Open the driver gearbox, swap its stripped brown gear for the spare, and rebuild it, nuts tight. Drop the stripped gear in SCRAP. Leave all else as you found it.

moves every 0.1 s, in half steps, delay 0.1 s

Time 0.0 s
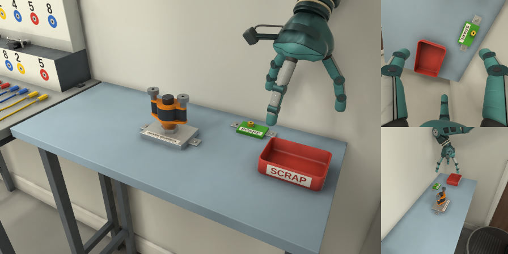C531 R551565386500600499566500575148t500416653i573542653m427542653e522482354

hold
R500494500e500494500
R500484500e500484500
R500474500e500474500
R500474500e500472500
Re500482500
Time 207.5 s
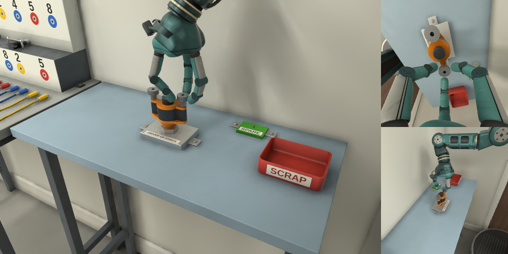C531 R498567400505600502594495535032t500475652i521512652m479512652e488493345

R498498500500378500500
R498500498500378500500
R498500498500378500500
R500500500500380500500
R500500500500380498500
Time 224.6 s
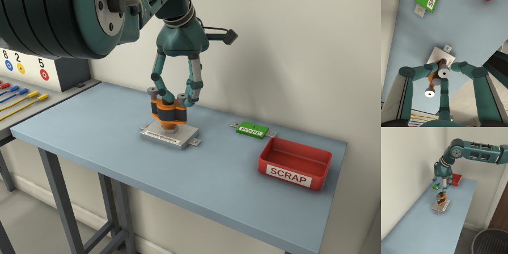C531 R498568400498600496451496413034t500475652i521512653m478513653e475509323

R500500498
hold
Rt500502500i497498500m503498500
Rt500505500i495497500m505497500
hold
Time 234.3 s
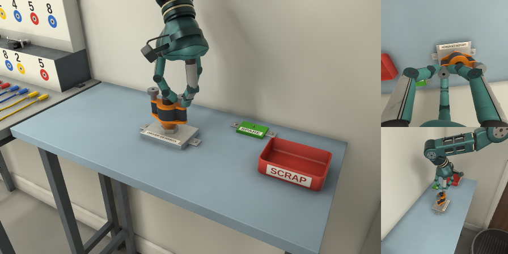C531 R498569401499600505470495595018t500481652i514508651m484509652e479488353

R500498496500618502500m524484484
R500498496500618502500t500521489m524484483
R500498496500618502500i478486485m524484483
R500498496502618502500m524484483
R500500496502618502500i477486484m524484483
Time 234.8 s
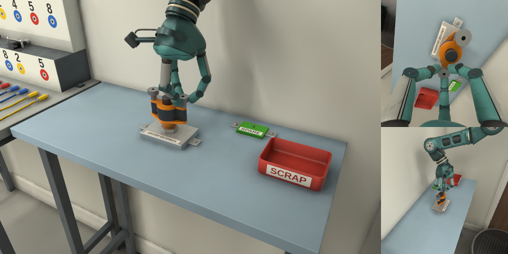C531 R498569401504600503568495574019t500482652i514508652m484509652e488483355

R500500498502618502500i477486484m524484483
R500498500502618502500i476485483m523484484
R502498500502618502500i475485483m522484484
R502500500502620500500i475485483m522485485
R504500500502620500500i475484483m522485485
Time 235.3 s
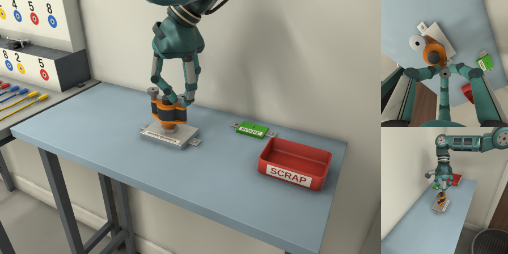C531 R497569400504600497598495479018t500483652i516509652m485509651e487498340

R502500496502620500500t500519490i475485483m523484484
R500500496504618500500m524484484
R498500500504612498500t500521489i477486484m522485485
R500500502502602498500i476485484m521486486
R504500502502586498500i475484483m519487487
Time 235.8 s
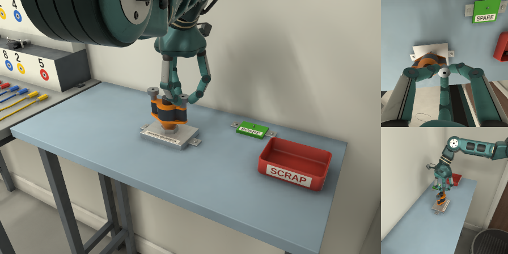C531 R497569400501600494534494406018t500481652i517510652m487507651e480507326

R504500500504568498500i474483483m519487487
R504500498504542498500i473483482m520486486
R500500498502518500500i476484483m523484484
R498500500i477485484m523484484
Ri478485484m523484484
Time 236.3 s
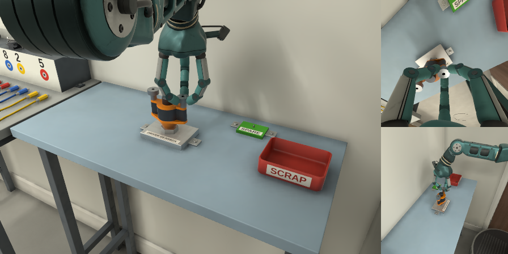C531 R498569400499600496493496400018t500481652i514508651m485509652e477509322

Ri477485484m522485485
Ri477485484m522485485
Rt500511495i488492493m512492493
R498500500500498498500t500501500i499500500m501500500
R498498502500486498500t500499500i501500500m499500500
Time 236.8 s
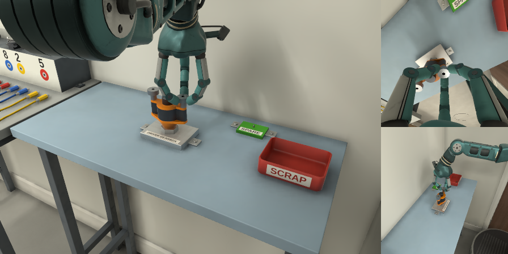C531 R498569400499600496493496400019t500481652i514508652m485509652e477509322

R500496502500470500500t500499500i501501500m499501500
R500494500500442502500t500499499i501501499m498501499
R500490500500410500500t500498499i501501499m498501499
R500490500500388500500t500497499i502501499m497502500
R500494502500380500500
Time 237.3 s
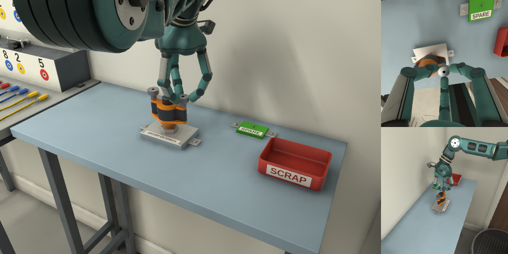C531 R497567400502600496544495410025t500477652i518510652m482510651e479508324

R502498502500378500500t500499500i503502500
R502500502500378500500m498501501
R500500502500380502500t500500501i502501501m498501501
R500498500500380502500
R500498500500378500500i501501501
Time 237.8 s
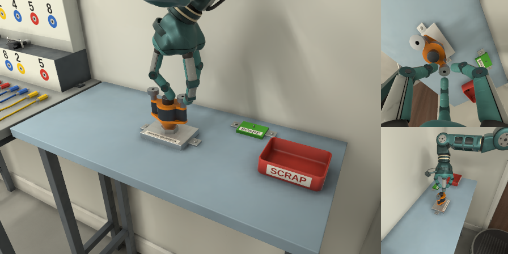C531 R498567400505600500600495498031t500476652i521512652m479512652e487499338

R498498500500378500500
R498500500500380500500
R498500500500380500500
R498500500500380500500
R498498498500378500500
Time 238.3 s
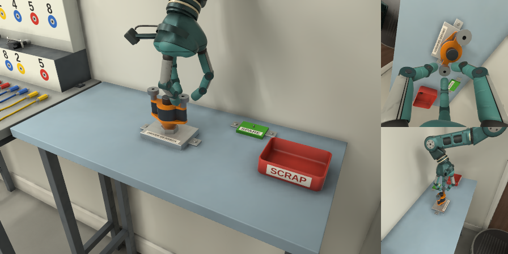C531 R498567400502600504548495588032t500475653i521512653m479512652e487485354

R500500498500378500500
R500500498500378500500
R500500500500378498500
R500500500500380498500
R500500500500380498500
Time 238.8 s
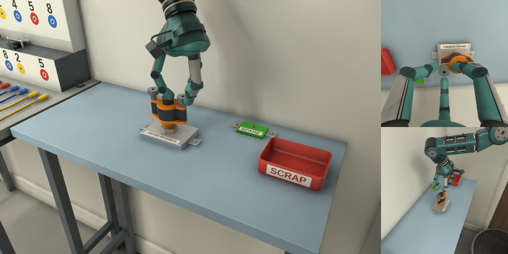C531 R498567400497600504444495582032t500476653i521512653m479512652e479490351

R500500498500380500500
R500500498500378500500
R500500498502380498500
R500502498502380498500
R500502498500380500500
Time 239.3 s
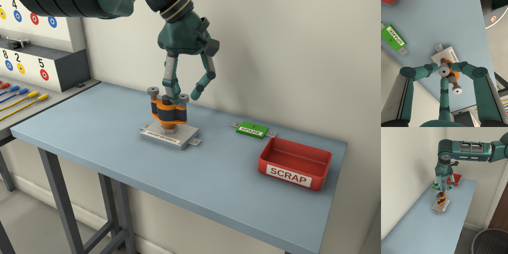C531 R498567400495600499401495488032t500476653i521512653m479512652e473503335

R502504500500386500500
R502508500502400500500
R502510500502422500500
R502506500502448500500
R500502500502472500500
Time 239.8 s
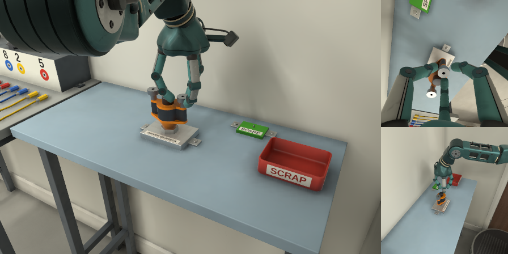C531 R498568400497600496446495416032t500476653i521512653m479512652e474509324

R500502500500488500500
hold
hold
hold
Rt500506500i496497500m504498500
hold
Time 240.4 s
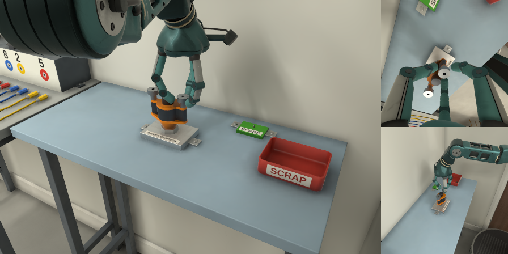C531 R498569400498600496453495412032t500476653i521512653m479512652e475509323

R500500498500502500500t500506500i495497500m504498500
Rt500500499i495497500m504498500
R498500498500506500500t500500499i495497500m504498500
R498500498500512500500i498499500m500500499
R500500500500528500500t500511496i491494494m509495495
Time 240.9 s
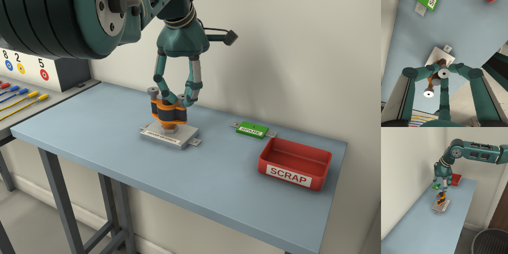C531 R498568400498600496450496413023t500479653i516509653m483510653e475509323

R500500500498550500500t500518492i482489488m518489489
R498500500498580500500t500518492i482489488m519489489
R498498500500602500500t500517492m520488488
R498498500500614498500t500519491i480488487m522487487
R500498500498618500500t500522489i478487486m523486485
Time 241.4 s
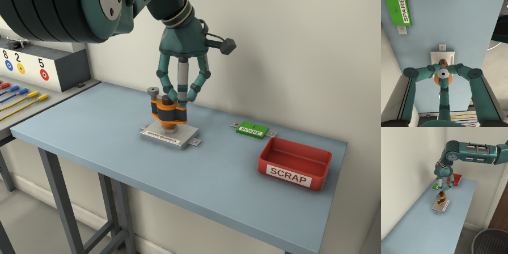C531 R497569400495600499409495460019t500480653i514508651m484509652e473507328

R500500498498618500500t500523488i476486484m524485484
R498500500500618500500m526484483
R498498502500618500500t500520489m526484482
R500500500498618502500
R500500500498618502500
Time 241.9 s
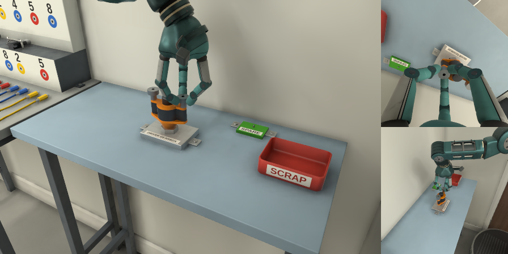C531 R498569400497600503420495560018t500483652i513507651m483510652e475497343

R500498502500618500500
R502498502500618500500
R500500500498620502500i477487485m528483481
R502498502500620502500t500518491m527483482
R504498502500620502500
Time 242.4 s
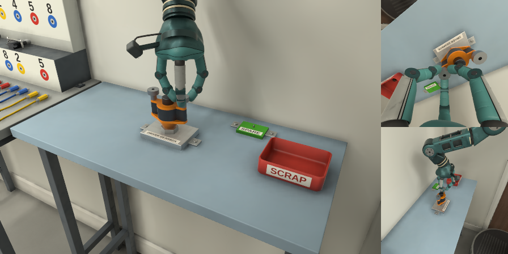C531 R497569400501600504511496599018t500485651i513508651m482511653e483483357

R506498500502620502500
R506498500502620500500t500516491i476488484m529482480
R502500498502620502500t499519490i475488484m529483480
R502500502502620502500i472486482m525485482
R502500502502620502500i472486482m525485483
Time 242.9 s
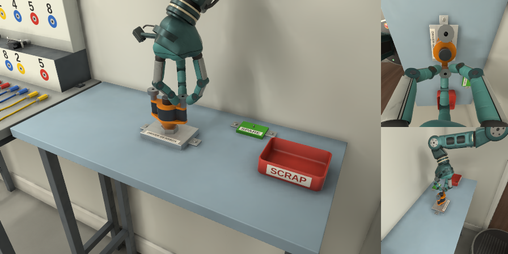C531 R497569400505600501591495540019t500484652i516509653m484509652e488489349

R500502500502620502500i472486481
R502500502502620500500i472486482m523487485
R504500502502618500500i471486482
R502502502502620500500i470485480
R500502502502618498500t500522488i473487482m522488485
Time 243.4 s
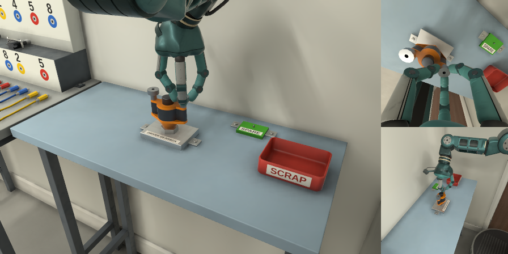C531 R498569400503600496581495441018t500481653i515509652m487508651e485502333

R502500502502612498500i473486482
R502500502502602498500t500520489i473486483
R500500500502586500500i473486483m523487485
R500500502502568498500i474487483
R502500504502540498500t500523488i475487483
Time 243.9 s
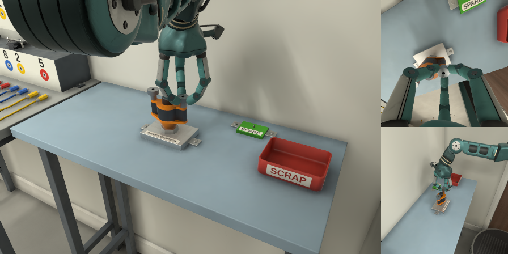C531 R497569400499600495506495400018t500480653i514508652m486508651e478508323

R502500504502516498500
hold
hold
Rt500517492i479488488m517490490
Rt500506498i492496497m506496497
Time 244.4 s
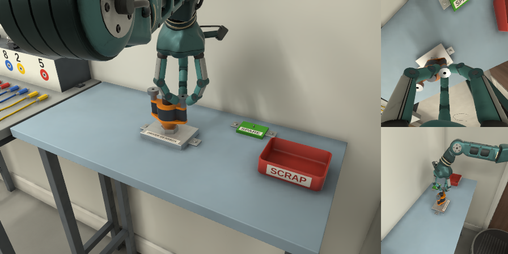C531 R497569400499600496494496400018t500482652i516509652m486508651e477509322

Rt500499500i501500500m499500500
Rt500499500
Rt500498500i501501500m499501500
R502498498t500498499i502501499m499501499
R502486498t500495499i505503500m496502500
R500470498t500489499i510506500m489506500
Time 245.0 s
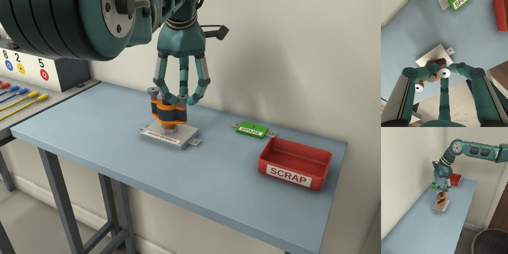C531 R498568400499600496494496400024t500478653i518510652m483510652e477509322

R498454496t500484500i513508501m484509501
R496446490500496500500t500483500i515509500m483510501
R492436478502482500500t500486500i514508500m485508501
R490432462504470500500
R485442444504464500500m495503500
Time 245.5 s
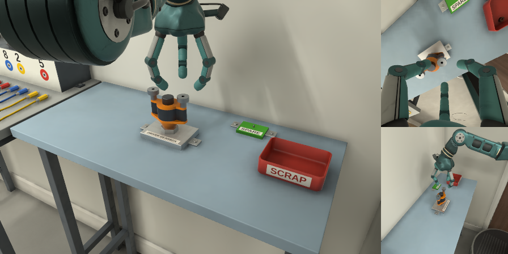C531 R497556398500600497499497400065t500458652i535520653m465520653e477510320

R481458436504464502500
R483474444502474502500
R488488460500486500500
R494498480
R498500494
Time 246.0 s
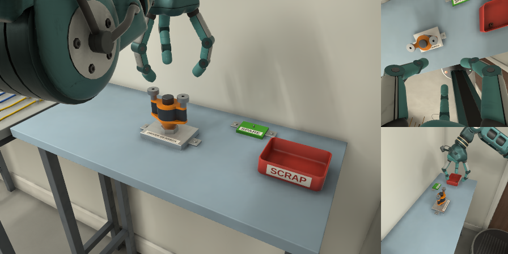C531 R493546384500600500523500403075t500454652i540523653m460523653e474513310

hold
hold
R492510518500484502500t500505500i495497500m505497500
R484520538500464500500t500511500i490494500m510494500
R477530560500436500500t500512500i490494500m511494500
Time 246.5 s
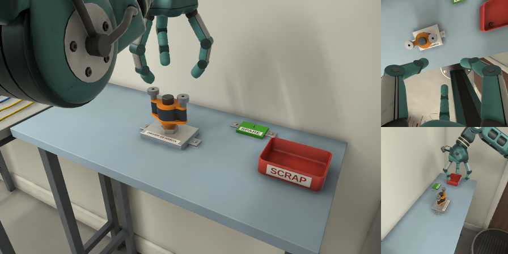C531 R492547384500600500528500404074t500455652i539523653m461523653e475513310

R475534574500414500500t500512500i489494500m511494500
R477532570500400500500t500512500i490494500m511494500
R483524558502396502500t500505499i493496498m507496498
R486518546502394502500t500501500i498499500m502499500
R490514540502394500500t500501500i498499500m502499500
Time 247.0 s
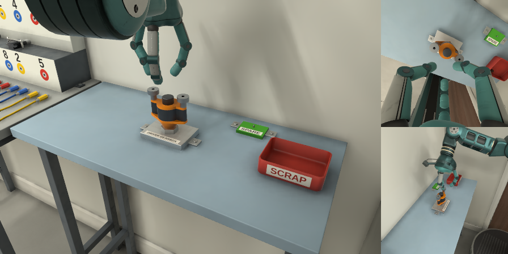C531 R487555401500600499587499450038t500473652i524514652m476514652e480505330

R492512534504394498500t500510497i489493496m511493496
R492512530508394498500t500501500i499499500m501499500
R492510526508394496500t500503499i495497498m505497498
R494508522508394494500t500497502i504503502m496503502
R494506516508394492500
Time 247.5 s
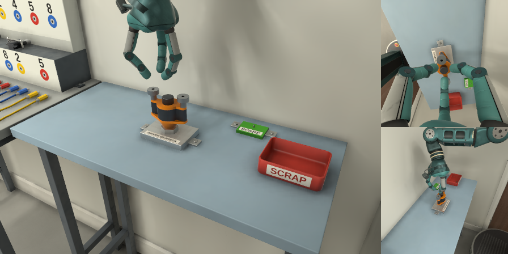C531 R485558410501600504591497542028t500476651i519511651m481511651e483488352

R494506510508394492500
R492506502506394492500
R494506496502394490500
R494506494498394488500
R494504494498396488500
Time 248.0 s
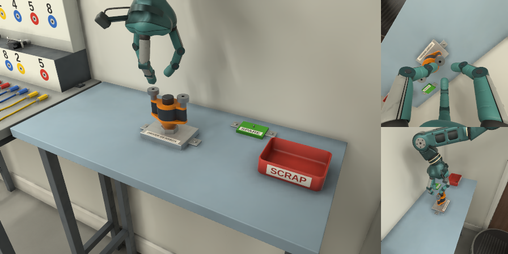C531 R483560412501599511517489598033t500475652i521512652m479512652e477477362

R496504494496396490500
R496504492492394492500
R496504492490394492500
R498504492490394494500
R498504492490394496500
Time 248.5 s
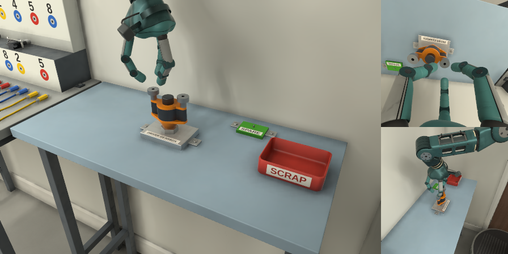C531 R482561411500600506429496571033t500475652i521512652m479512652e468486356

R496502492492394498500
R498504494496394498500
R500504498498394498500
R500502500500394500500
R500502500502394500500
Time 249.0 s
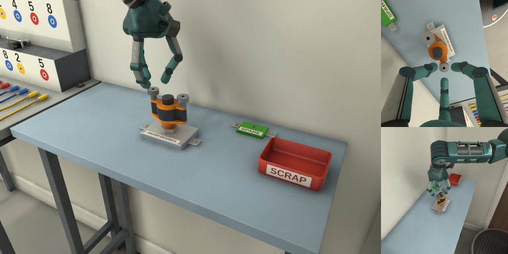C531 R482562409500600499402500482033t500475652i521512652m479512652e466500341

R500504500502396500500
R500504502500400500500
R502502502502416500500
R502500500502436500500
R502500500500464500500
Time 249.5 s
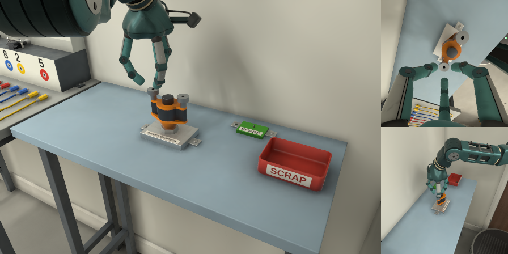C531 R481562410500600500452500412033t500475652i521512652m479512652e469507329

R500500500500486500500
hold
hold
R502512500492500502500
R502526502484500506500
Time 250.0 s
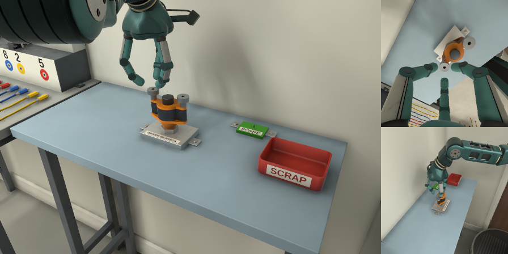C531 R481562410500600500468500405033t500475652i521512652m479512652e470507328

R502530504482500506500
R502526504486500504500
R500516502492500502500
hold
R500502496
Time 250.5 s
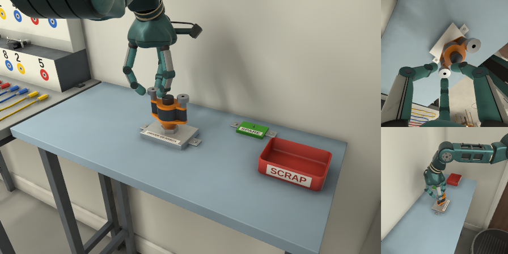C531 R482568410496599488468487406032t500475652i521512652m479512652e472503335

hold
Ri502501501
hold
Rt500505500i498499501m504498500
hold
R500500500500502500500t500505500i497498501m504498500
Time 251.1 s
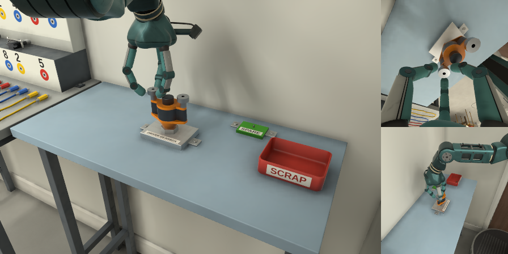C531 R481568410496599488468487406031t500476653i520511652m479512652e472503335

Rt500505500i496498500m504498500
R500500500500504502500t500500499i496498500m504498500
R500500500500506502500t500499500i495497500m500500499
R500500500500520500500t500506498i495497498m505497498
R502500500500538500500t500515494i486492492m515491492
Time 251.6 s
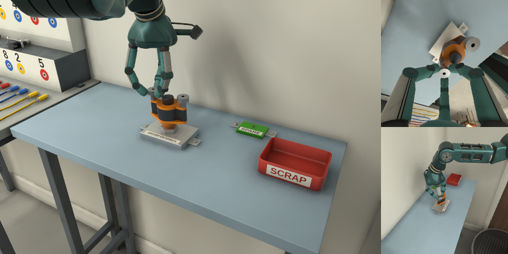C531 R481568410495599488465487407023t500479653i516509653m483510653e472503335

R500500500498564500500t500518492i482490489m520488489
R500500498498592500500i482490489
R500500496498610500500t500518491i480488487m521487487
R498500498500616500500t500518491i478487485m525485484
R498500498500618498500t500520489i476486483m527484481
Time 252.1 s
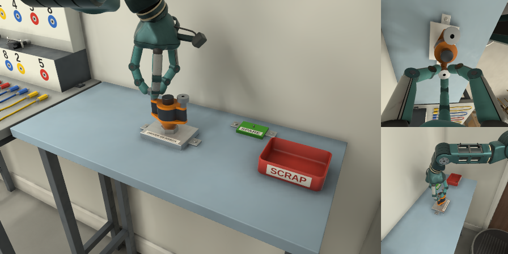C531 R482569410488599493416486447019t500483652i514508652m483510653e470501339

R500500498498618498500m526484482
R498500496498618500500
R496498500500618502500t500518490
R498498502498618502500
R498500500498620502500
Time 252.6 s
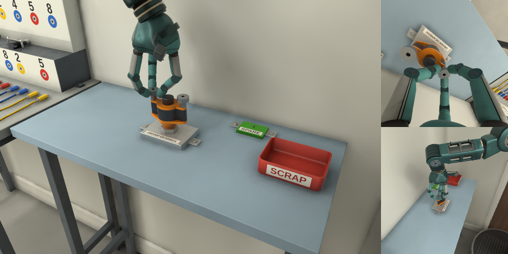C531 R481569410488599507412486545019t500482652i514508651m483510652e470492350

R498500498498620502500
R496498500500618500500
R500498502500618500500
R502500502500618502500
R498500502500618502500
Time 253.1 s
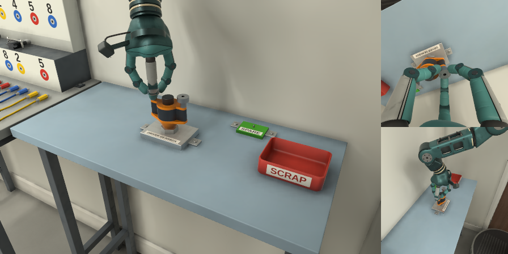C531 R481569409500599513496487599018t500484651i515509652m484509652e475479361

R500498502500618500500
R502500502500620500500
R502500502502618502500t500519491i475487483m528484481
R502500504502618502500t500518491i473486482m525485482
R504500504502618500500i472486481
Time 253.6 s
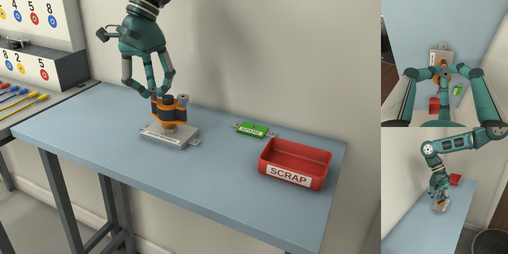C531 R481569410511599506584487553018t500484651i516509652m484509652e478487354

R502502502500620500500i472486482
R502502502502620500500i473486483m525486483
R504500504502618498500i472486482m524487484
R504502500500618498500i473486483m526486483
R502502500502614498500t500520490i474487483m525486483
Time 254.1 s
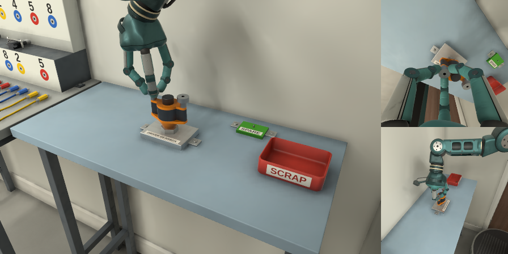C531 R481569410511599493588487454018t500482652i515509652m485509652e478498342

R502502502502606498500i474487483
R506502502502594498500i472486482m523487485
R502502498500580498500i473486481m526486483
R500500498502556498500i473486482m526486483
R500502502502528498500t500521489i475487483m525486483
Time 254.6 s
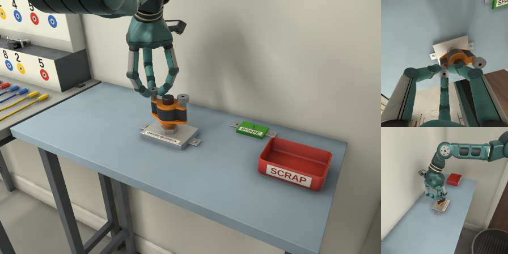C531 R481569410501599486520486403018t500481652i514508652m485509652e474503336

R502502502i474487483m525487484
Ri474486482m524487484
hold
Rt500510495i485492492m513493493
R504500500498498498500t500499500i499500500m501500500
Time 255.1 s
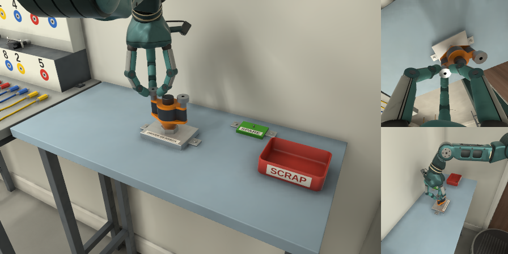C531 R481569410500599487509487401018t500483652i516509652m485508651e473503335

R502498500498486498500i501500500m499500500
R502496500500470500500t500499500i501501500m499501500
R502494498500442500500t500499500i501501500m499501500
R502490498500410500500t500498499i502501499m499501499
R500490498500388500500t500496500i504502500m496502500
